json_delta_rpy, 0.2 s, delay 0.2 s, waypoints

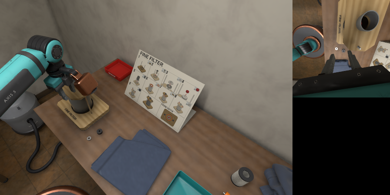R 531 107 1091, 0 -1 -100, 99 13 0, 40. Base. Camera 281 -432 1654, 56 33 -76, 52 -85 1

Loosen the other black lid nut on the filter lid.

{"arm": {"position": {"x": 67.3, "y": 114.0, "z": 11.2}, "rotation": {"roll": 0.0, "pitch": 0.4, "yaw": -35.7}}, "base": {"forward": 0.0, "left": -0.2, "turn_left": -0.1}}
